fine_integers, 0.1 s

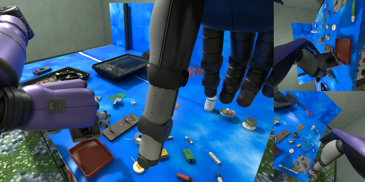R 674 -256 364, 0 0 -100, 100 0 0, 168, tips 26 -18 216, 37 182 218, 7 183 219, -22 184 213, -49 181 180. L 631 112 153, 37 64 -68, -87 49 0, 69, tips 26 -17 218, 26 -146 219, 11 -79 109, -18 -75 98, -39 -73 89. Camera 480 -330 516, 60 62 -51, 71 -70 -1
67379,-25562,36412,22233,22192,-99,16800,2616,-1849,21619,3688,18234,21832,693,18310,21929,-2193,18379,21282,-4908,18072,18003,63062,11208,15336,-11937,20497,5223,6919,2628,-1738,21776,2618,-14649,21927,1129,-7903,10937,-1780,-7465,9778,-3868,-7318,8882

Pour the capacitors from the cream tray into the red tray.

67324,-25537,36571,22216,22194,-27,16800,2613,-1849,21619,3689,18233,21832,692,18309,21930,-2195,18378,21282,-4909,18071,18004,62442,10169,15484,-11500,20000,5525,5421,2855,-5503,21347,2917,-10996,21521,1133,-7865,10960,-1786,-7457,9768,-3750,-7270,8953
